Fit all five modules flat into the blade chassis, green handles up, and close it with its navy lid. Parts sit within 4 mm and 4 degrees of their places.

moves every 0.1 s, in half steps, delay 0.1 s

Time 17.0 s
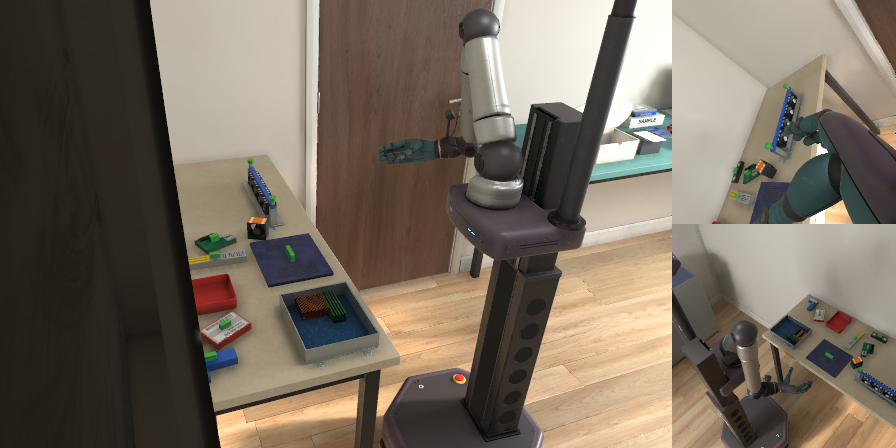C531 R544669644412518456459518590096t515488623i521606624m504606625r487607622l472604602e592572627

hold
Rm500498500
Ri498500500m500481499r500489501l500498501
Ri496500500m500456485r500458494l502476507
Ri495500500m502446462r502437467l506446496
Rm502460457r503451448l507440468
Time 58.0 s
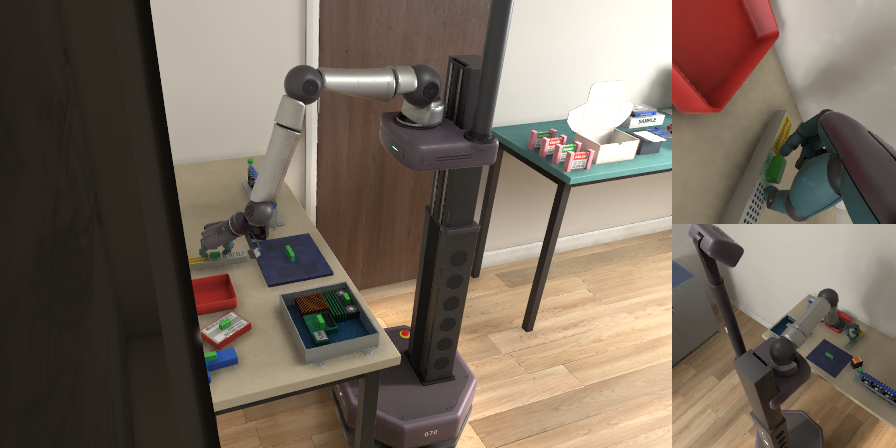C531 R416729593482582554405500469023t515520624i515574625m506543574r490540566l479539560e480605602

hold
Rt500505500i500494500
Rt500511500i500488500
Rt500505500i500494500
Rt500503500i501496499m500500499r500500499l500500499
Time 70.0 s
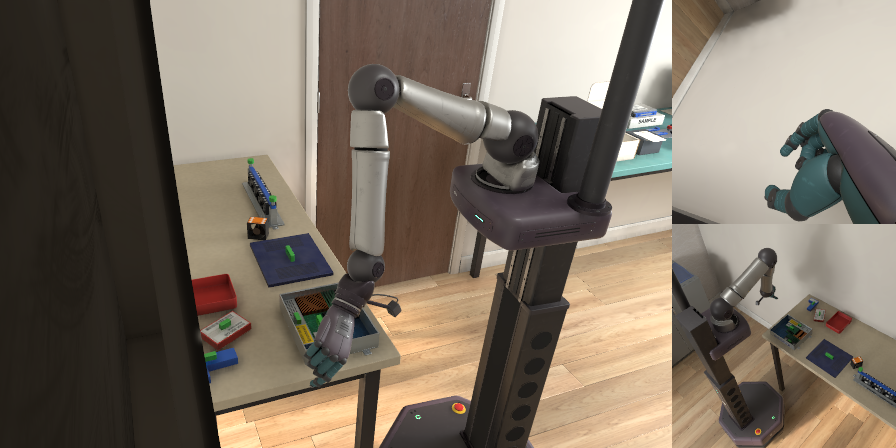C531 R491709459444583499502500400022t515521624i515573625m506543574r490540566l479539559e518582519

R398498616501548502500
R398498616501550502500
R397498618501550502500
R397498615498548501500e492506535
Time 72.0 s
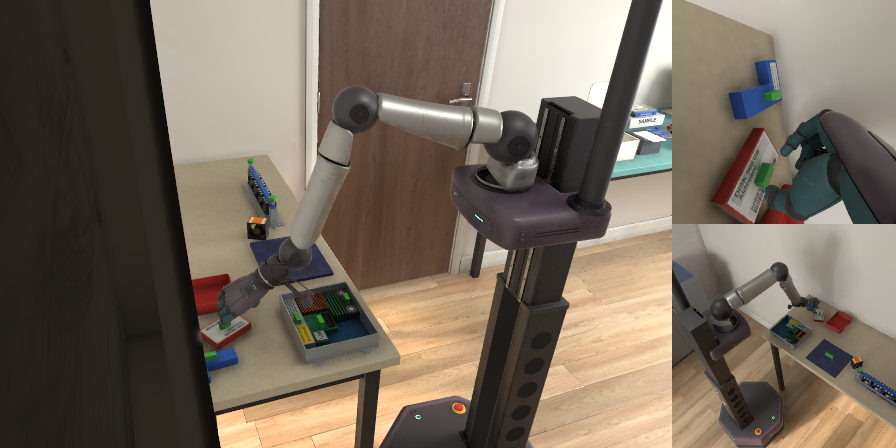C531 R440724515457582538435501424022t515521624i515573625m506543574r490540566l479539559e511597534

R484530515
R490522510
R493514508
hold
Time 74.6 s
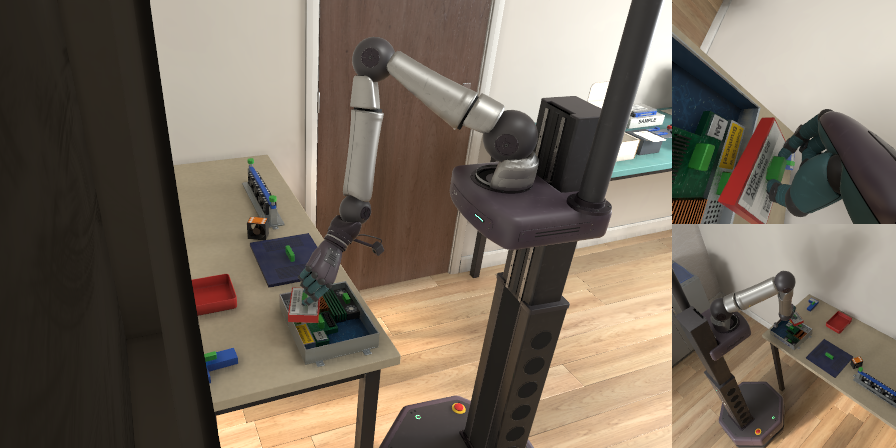C531 R490709519442582499502500400014t515527624i516567625m506544563r490541557l478542551e522581573

R653524506499448498500
R621538504499458498500
R581546502499470498500
R544536501
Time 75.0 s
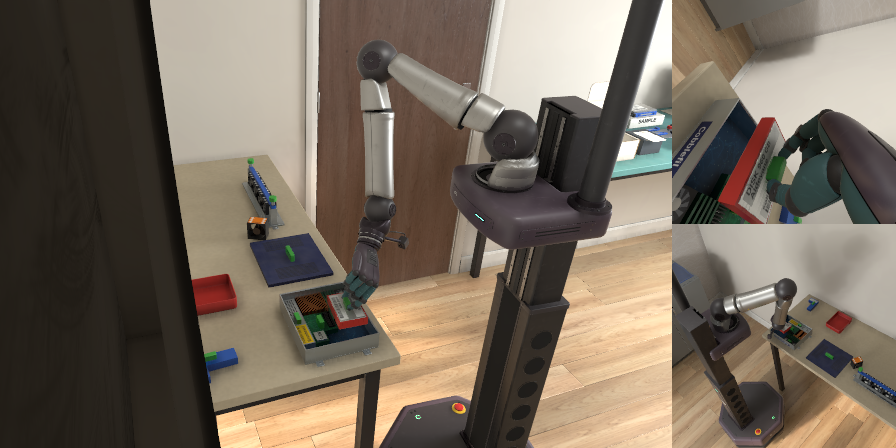C531 R513713520445582482530500405014t515527624i516567625m506545563r490543556l478542551e524584582

R520520499502492499500
hold
hold
hold
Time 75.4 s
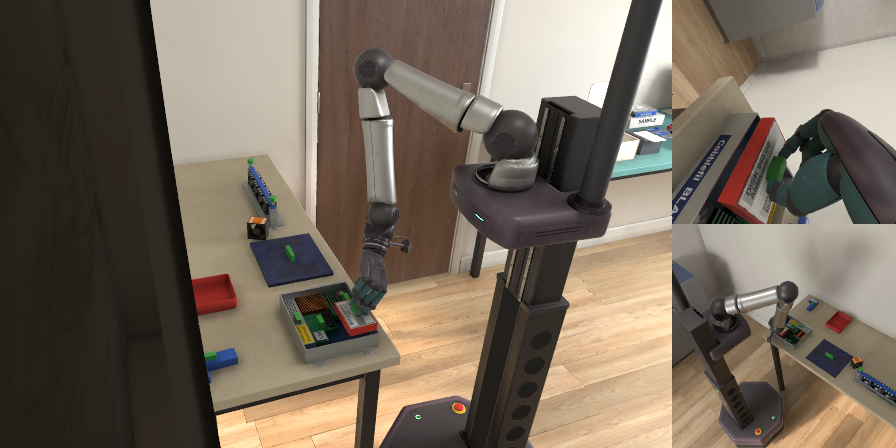C531 R517717519446582480535500406014t515527624i516567625m506545563r490543556l478542551e523589582

R501500502
R501502502
R498504501500502500500
R500508500
R500510500
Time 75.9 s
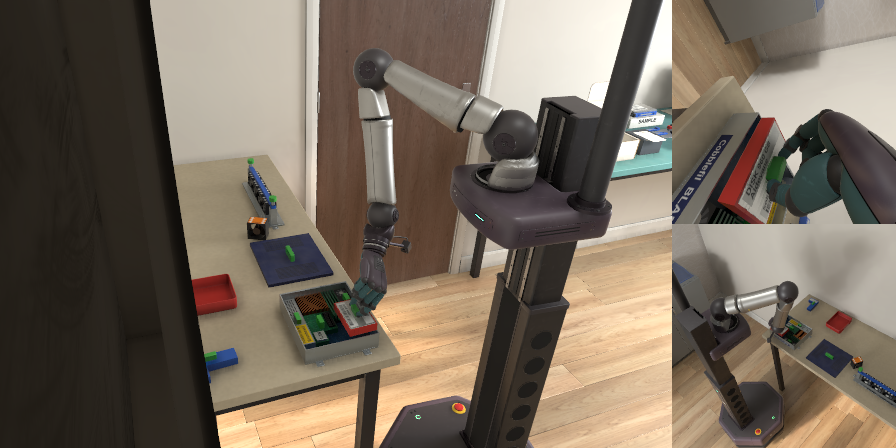C531 R517717520446582480535500406014t515527624i516567625m506545563r490543556l478542551e523589582

R502512499
R501512502
R503512500
R504512499
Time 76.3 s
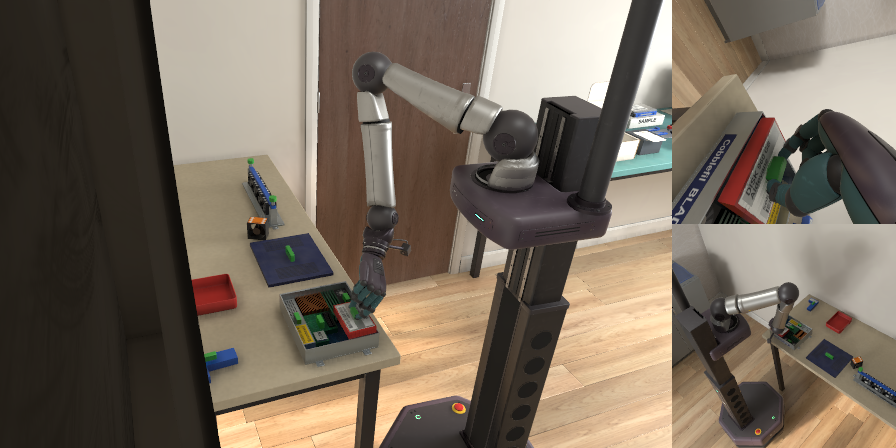C531 R516719520446582480535500406014t515527624i516567625m506545563r490543556l478542551e522592582

R506512498
R506512498
R506512498
R504512499
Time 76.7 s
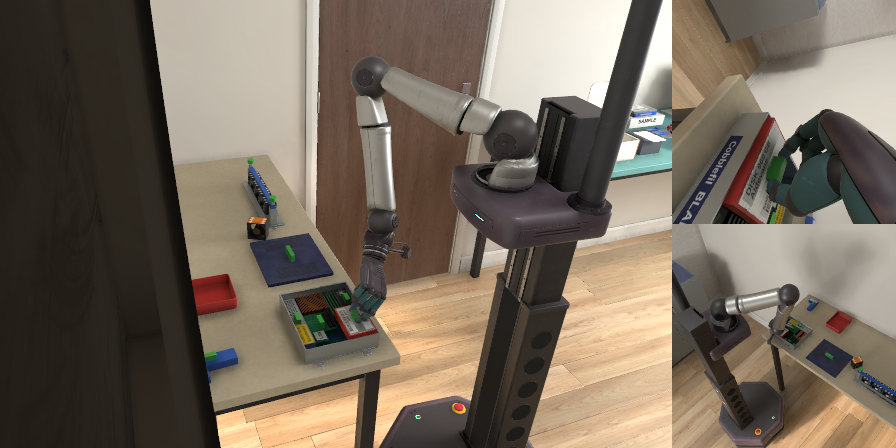C531 R517722519446582480534500406014t515527624i516567625m506545563r490543556l478542551e521595582

R503512500
R503512500
R503512500
R503512500
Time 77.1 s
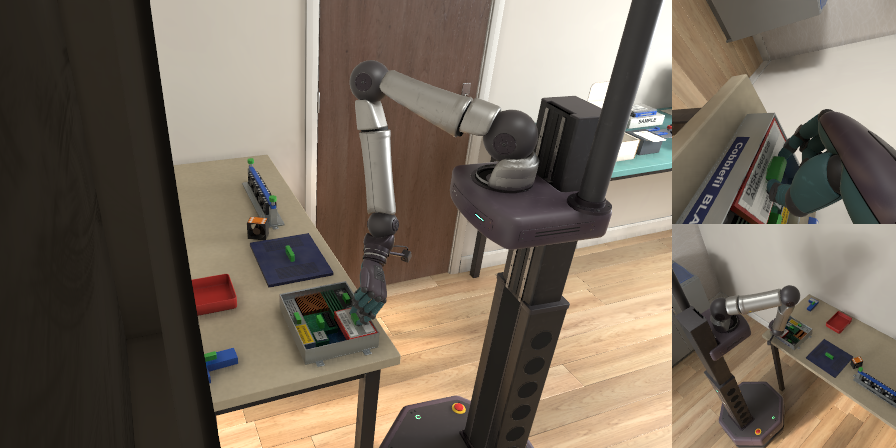C531 R517724519446582480534500406014t515527624i516567625m506545563r490543556l478542551e521597582

R502512499
R502512499
R502512499
R503510500
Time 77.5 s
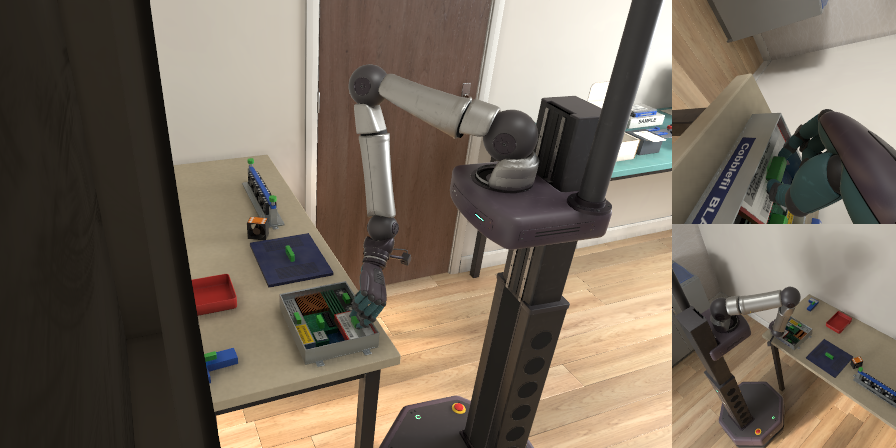C531 R517726519446582480534500406014t515527624i516567625m506545563r490543556l478542551e520599582

R503510500
R503510500
R503508500
hold
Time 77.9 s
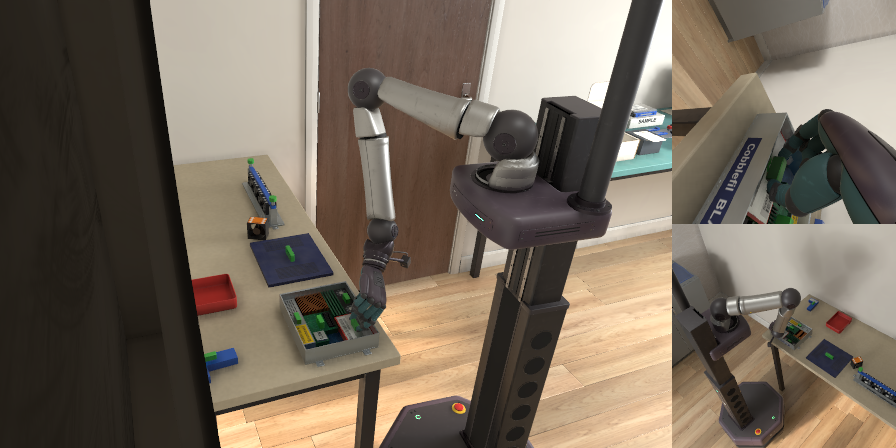C531 R517728519446582480534500406014t515527624i516567625m506545563r490543556l478542551e520602582

hold
Rt502509498i501491498
Rt500503499i500497499
Rt500499500i500501500
Rt500497500i500503500
Rt500496500i500504500
hold
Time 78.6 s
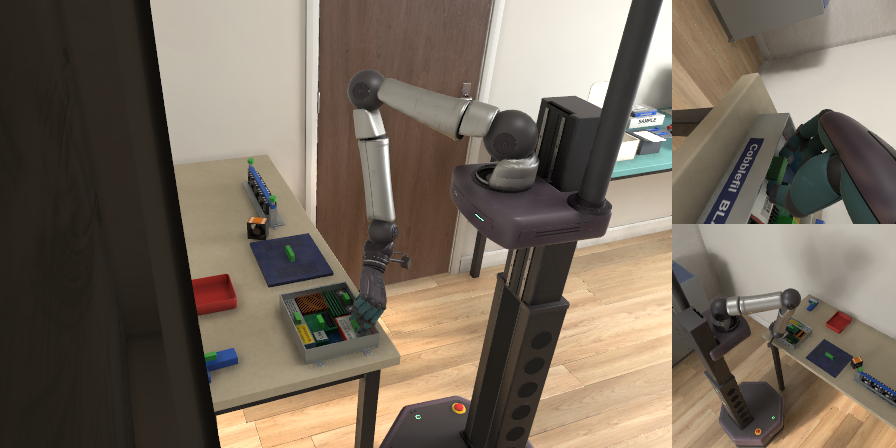C531 R517729519446582480535500406018t515525624i515570625m506545563r490543556l478542551e520602582

Rt500497500m500499504r500498502l500499501
Ri500501500m500498507r500497504l500499503
R500496500t500498500m500498508r500498506l500499503
R502476499m500500506l501498506e508480507
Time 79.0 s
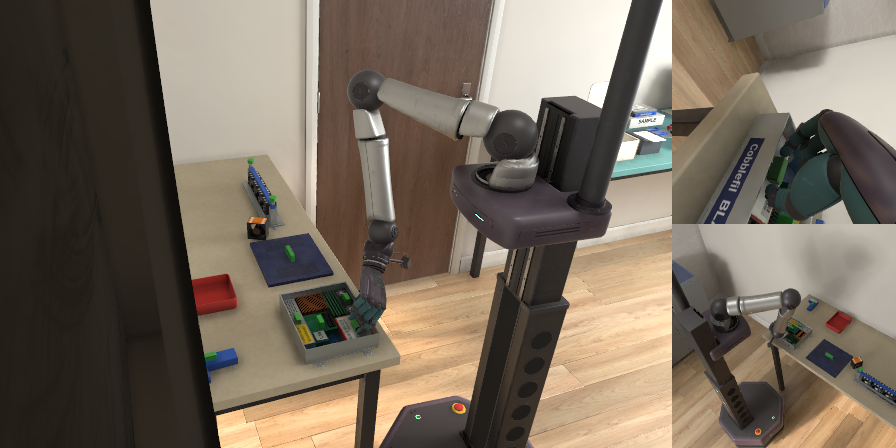C531 R517729519446582480535500406021t515522624i515572625m506544567r490541558l478541552e520602582

R497452500499502498500m500501504
R477424493494514489500m500500502r500500502l501499504
R447408488489526476500m500500502r500500502
R409414478483540462500r500500502
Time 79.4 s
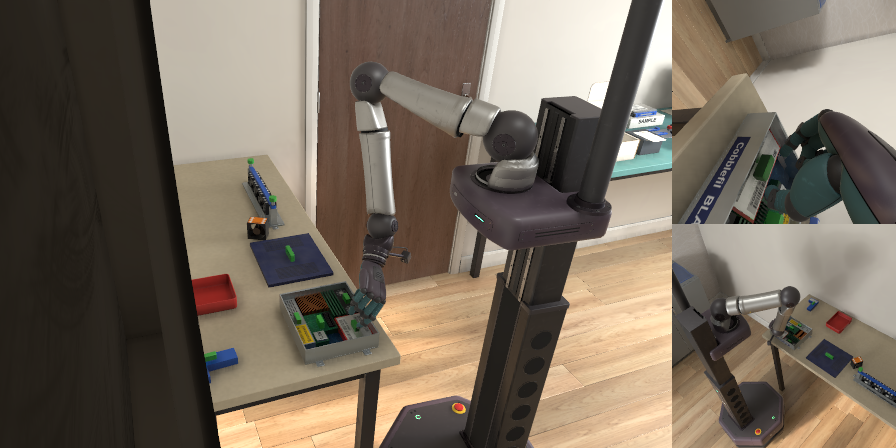C531 R516722519447583481533499406023t515521624i515573625m506544573r490540563l479539558e522595582

R380432470481548454500r500500502
R364454467479554451500r500500502
R361470467476556447500
R364482467476558447500
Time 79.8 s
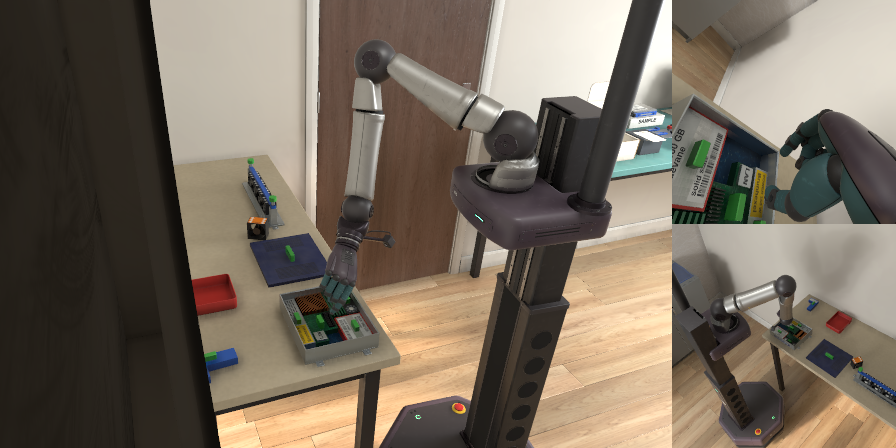C531 R499711515464592483506484401023t515521624i515573625m506543574r490540565l479539559e522583576

R367490470476558447500
R370494471476558447500
R371496472476558447500e469536435
R371498472476558447500e469544432
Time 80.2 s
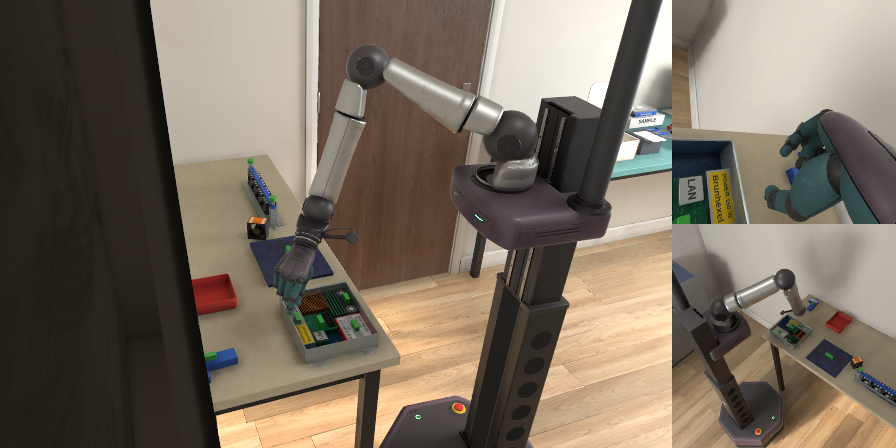C531 R477709509487597479468476409023t515521624i515573625m506543574r490540566l479539559e518584565

R369500473478558446500e470554430
R364504473478558446500e470568424
R361510472476558447500
R362522471479556451500
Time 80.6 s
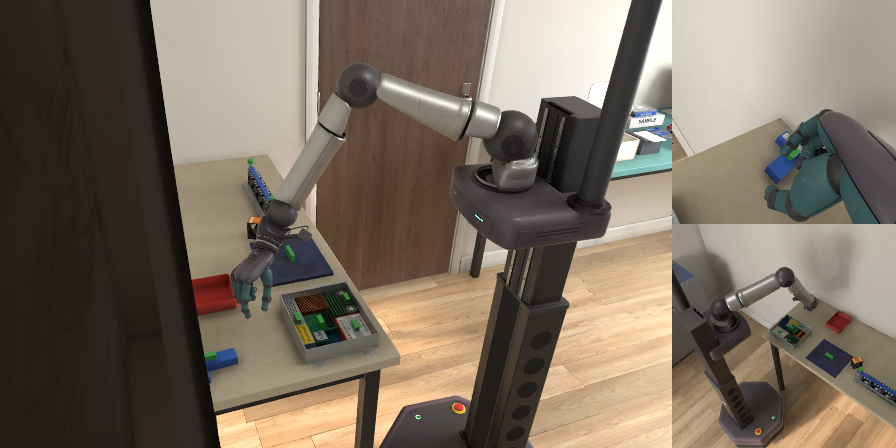C531 R455709504509594467433481428023t515521624i515573625m506543574r490540566l479539559e513592553

R372534474480550455500
R403546477484540464500
R439552487489528476500
R472538494494518487500
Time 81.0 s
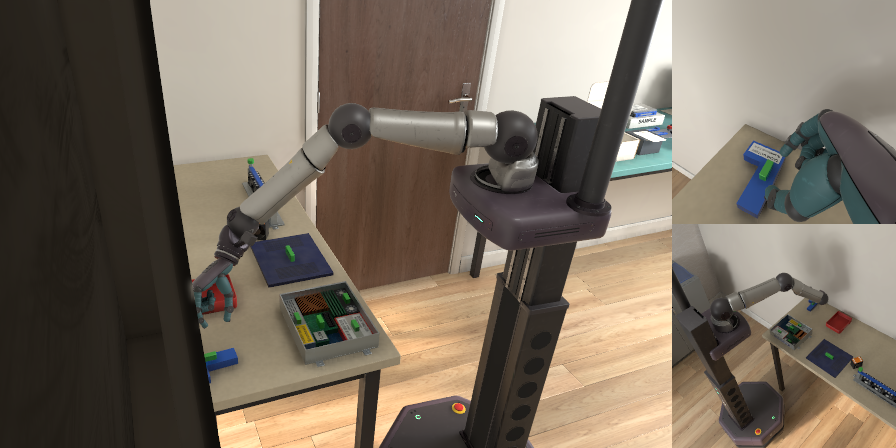C531 R433713499522585452412496452023t515521624i515573625m506543574r490540566l479539559e510612541

hold
R498506501499504498500
hold
hold
